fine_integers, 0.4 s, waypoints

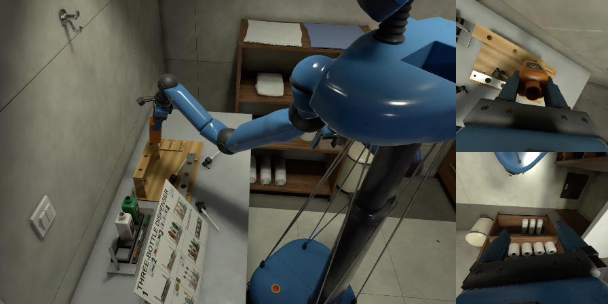R 251 -230 961, 24 -2 -97, 45 89 9, 94. L 695 387 1113, 32 17 -93, 86 -47 21, 49. Base. Camera -352 888 1979, 56 -49 -67, -64 -77 2
25065,-23039,96100,6877,28195,566,9400,69488,38657,111282,26102,16081,5731,4913,0,0,0

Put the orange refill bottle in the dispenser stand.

25070,-23041,96112,6876,28190,562,9400,64651,45326,112011,20154,20022,8321,3704,-4,1,-1
